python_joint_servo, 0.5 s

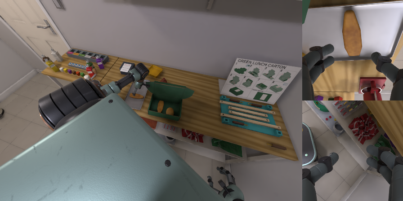R joints -40 22 133 35 -59 16, 316 -191 110, 45 40 -80, 89 -20 40, 47, tips 0 -33 145, 12 31 147, -12 32 146. L joints 0 41 95 27 -100 26, 389 512 94, -11 25 -96, -91 -41 0, 63, tips 0 41 146, 12 -39 147, -12 -40 147. Torso joints 818. Base. Head 46 57. Camera 100 51 766, 38 39 -84, 71 -70 0
right.servo_j([-0.693, 0.383, 2.323, 0.616, -1.026, 0.277])
right.gripper.move(0.047)
right.move_thumb(0.000, -0.033, 0.145)
right.move_index(0.012, 0.031, 0.147)
right.move_middle(-0.012, 0.032, 0.146)
left.servo_j([-0.006, 0.722, 1.649, 0.474, -1.747, 0.450])
left.gripper.move(0.063)
left.move_thumb(0.000, 0.041, 0.146)
left.move_index(0.012, -0.039, 0.147)
left.move_middle(-0.012, -0.040, 0.147)
torso.move(0.818)
base.move(0.000, 0.000, 0.000)
head.move(0.795, 0.992)

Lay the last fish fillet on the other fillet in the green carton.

right.gripper.move(0.048)
right.move_index(0.012, 0.031, 0.146)
left.servo_j([-0.007, 0.654, 1.451, 0.398, -1.570, 0.384])
